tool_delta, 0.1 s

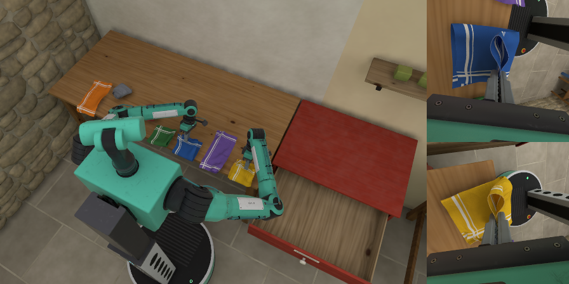R 125 1497 753, -20 90 -38, -41 -43 -80, 2. L -206 1497 932, -19 91 -37, -42 -42 -80, 2. Base. Camera 2385, -3 85 52, 100 4 0

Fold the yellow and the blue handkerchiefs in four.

R500498500500500500498 L500498501500500500498 B500500500
